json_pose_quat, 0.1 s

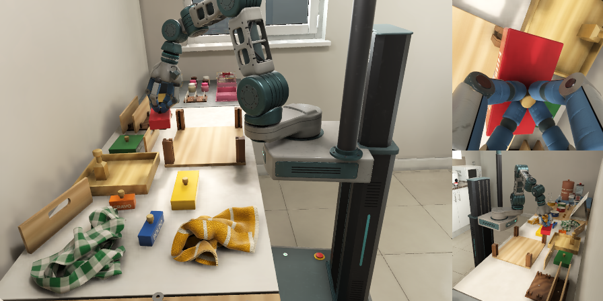R 542 -35 206, 28 17 -95, 94 -26 23, 12, tips 0 -15 155, 15 0 156, 0 15 155, -15 0 156. Base. Camera 153 1075 575, 13 -89 -43, -99 -12 -4
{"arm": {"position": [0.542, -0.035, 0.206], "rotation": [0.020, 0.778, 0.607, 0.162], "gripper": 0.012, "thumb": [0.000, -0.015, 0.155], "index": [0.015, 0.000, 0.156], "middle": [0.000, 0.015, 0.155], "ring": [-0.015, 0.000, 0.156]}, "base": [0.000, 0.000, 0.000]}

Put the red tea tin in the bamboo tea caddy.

{"arm": {"position": [0.545, -0.031, 0.210], "rotation": [0.020, 0.779, 0.605, 0.162], "gripper": 0.000, "thumb": [0.000, 0.003, 0.143], "index": [-0.016, -0.003, 0.135], "middle": [-0.001, -0.012, 0.137], "ring": [0.019, -0.003, 0.130]}}
